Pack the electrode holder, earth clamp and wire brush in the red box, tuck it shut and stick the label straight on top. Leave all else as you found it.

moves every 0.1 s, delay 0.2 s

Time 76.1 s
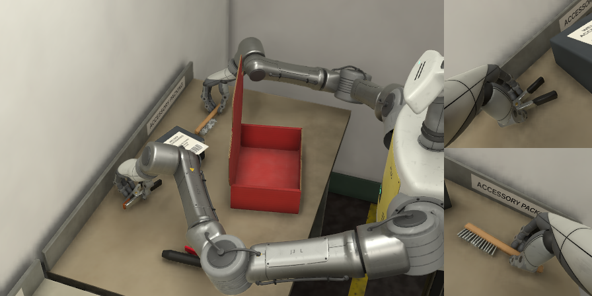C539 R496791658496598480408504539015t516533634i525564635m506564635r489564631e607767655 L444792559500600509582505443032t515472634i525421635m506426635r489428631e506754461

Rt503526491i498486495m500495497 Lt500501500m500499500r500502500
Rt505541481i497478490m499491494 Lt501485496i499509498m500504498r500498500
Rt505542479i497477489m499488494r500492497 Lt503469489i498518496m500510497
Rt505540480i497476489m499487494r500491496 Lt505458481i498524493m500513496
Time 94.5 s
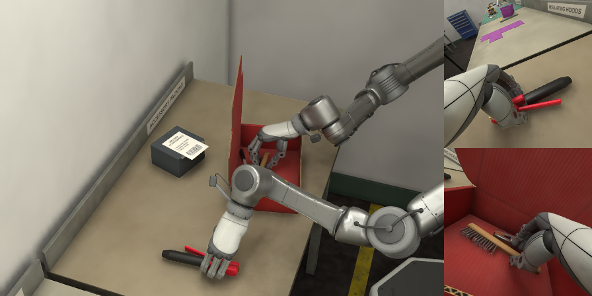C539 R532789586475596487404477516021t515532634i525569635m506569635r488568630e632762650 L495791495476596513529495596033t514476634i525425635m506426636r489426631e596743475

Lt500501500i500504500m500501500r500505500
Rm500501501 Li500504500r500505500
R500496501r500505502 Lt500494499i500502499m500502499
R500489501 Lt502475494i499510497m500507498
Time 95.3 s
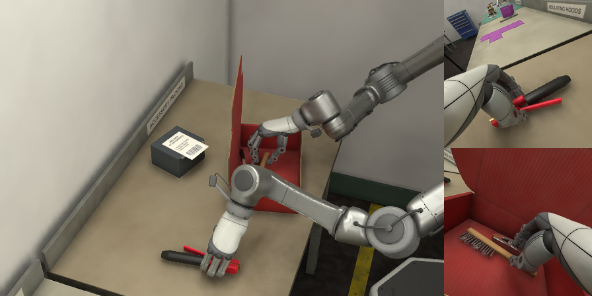C539 R532785586475596487404477516022t515532634i525569636m506572636r489575632e631761650 L495791496477596513529495596026t515473634i525430635m506431635r489432632e595743475

R505465531493494496500 Lt505458482r500508497
R505474544490492495500 Lt505458482
R506480551488491495500t499497500i500504500m500503500r500503500 L501495500t505457481
R507481553487491495500t499495500i500506500m500505500r500505500 L501486500t505457481
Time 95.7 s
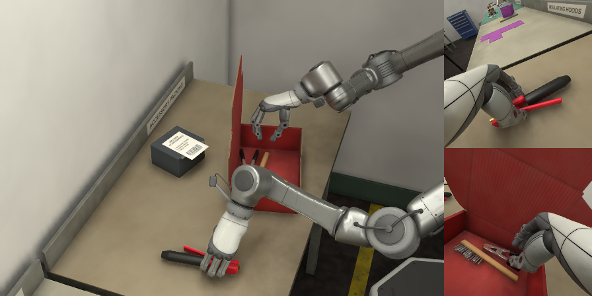C539 R534767594479595478402482512021t515532634i525569636m506570635r489570631e629755659 L495791495477596513529495596025t515472634i526431635m506431635r489432632e596743475

R508480552487492496500e523472548 L507477501500503500500t505457481e498493491
R509479551487493496500 L518473503501508498500t505457481e505496480
R505478551487495496500 L530476505502513497500t505457481e512502472
R497478549488497496500 L537479507503516496500t505457481e517505470
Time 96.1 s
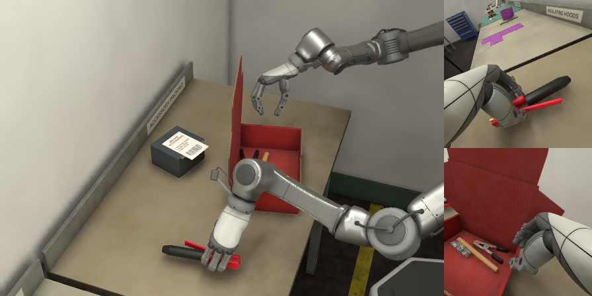C539 R537761613488592462401489503030t515528634i525574636m506574635r489574631e638745679 L496786496477596513530495595025t515472634i526431635m506431635r489433631e595742473

R487478546488500496500 L539483508503518496500t505457481e519505470
R477477541490503496500 L538484510504519496500t505457481e519502472
R470478531491506496500 L538484512504520496500t505457481
R466477515493507497500 L536482515504520496500t505457481
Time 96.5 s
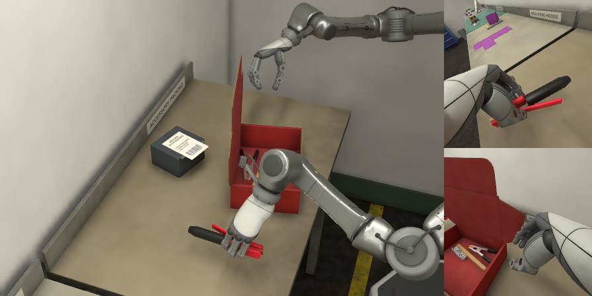C539 R535750635495583444400495501031t515527634i525575636m506575635r489575631e644733692 L512777499486597521552490585025t515472634i526431635m506431635r489433631e602744460

R469479501495507498500 L533481520504520496500t505457481
R478483491497505499500 L530481526504519497500t505457481
R488490490499504500500 L526481533504519497500t505457481
R496495494500502500500 L523483540504520497500t505457481e492496505
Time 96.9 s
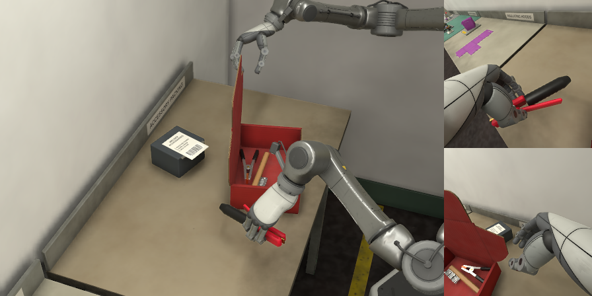C539 R521741640494577437400500510031t515527634i525575636m506575635r489575631e635727690 L526770507497596528573483567025t515472634i526431635m506431635r489433631e609744452

L519485546504520498500t505457481e487495511
R501499500 L515488551503520498500t505457481
L511491555503520498500t505457481
L509495557502519498500t505457481
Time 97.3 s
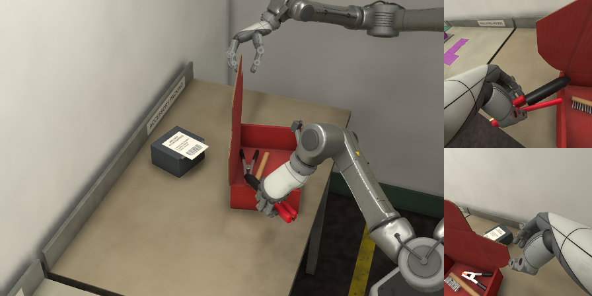C539 R519739638493577436401500512031t515527634i525575636m506575635r489575631e632727688 L535764524508595532587478544025t515472634i526431635m506431635r489433631e607743453

L508498557501518499500t505457481
L508499557501518499500t505457481
L508500555501518499500t505457481i496524490
L507500553501517499500t505457481e484494533
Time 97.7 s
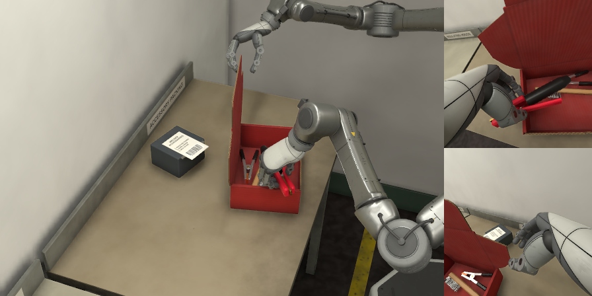C539 R519740638493577436401500512031t515527634i525575636m506575635r489575631e632727688 L539763544517594530595476522025t515472634i526431635m506431635r489433631e599743465

L506500546501514500500t505457481e486493529
L505500534501511500500t505457481
L504500520501507500500t505457481m500513494
L502499508t505457481
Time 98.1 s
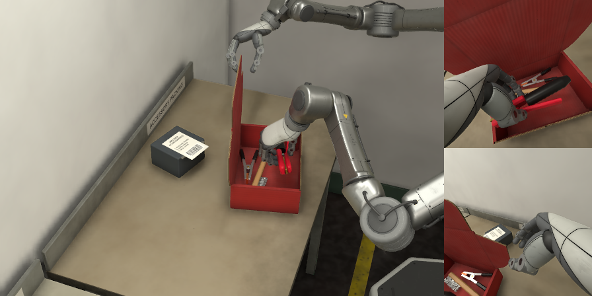C539 R519740638493577436401500512031t515527634i525575636m506575635r489575631e632727688 L542763566526593525597474499025t515472634i526431635m506431635r489433631e592740478

Lt505457481
Lt505457481
Lt505457481
Lt505457481
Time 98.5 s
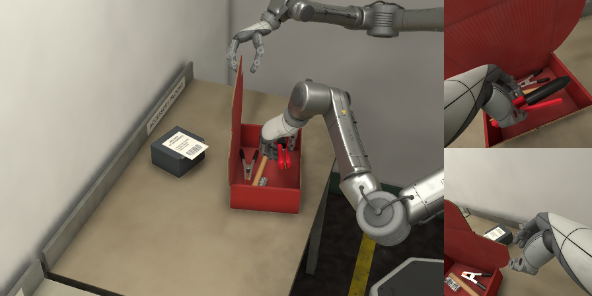C539 R519740638493577436401500512031t515527634i525575636m506575635r489575631e632727688 L543763572527593523596474492025t515472634i526431635m507431635r489433631e591740482

Lt504457481
R501498497 L501499498t504457481
L501499497t504457481
Lt504457481
Lt504457481
Lt504457481
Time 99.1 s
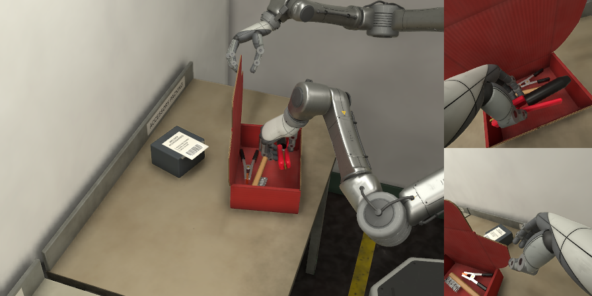C539 R519739638493577436401500512031t515527634i525575636m506575635r489575631e632727687 L542763572527593524596474492025t515472634i526431635m507431635r489433631e591740482

L501499499t504457481
L501504498500500501500t504457481
L501512498501501502500t504457481
L501523497501501504500t504457481
L500532496501501506500t504457481
L500536495501501507500t504457481
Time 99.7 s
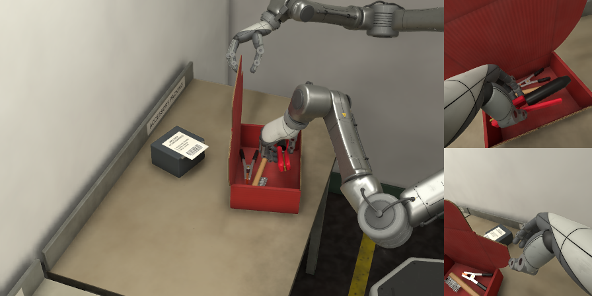C539 R519739638493577436401500512031t515527634i525575636m506575635r489575631e632727687 L542766571526594524597475492025t515472634i526431635m507431635r489433631e592741481

L500535495501501506500t504457481
L501529496501500504500t504457481
L501523498t504457481
L501518499t504457481e505505500
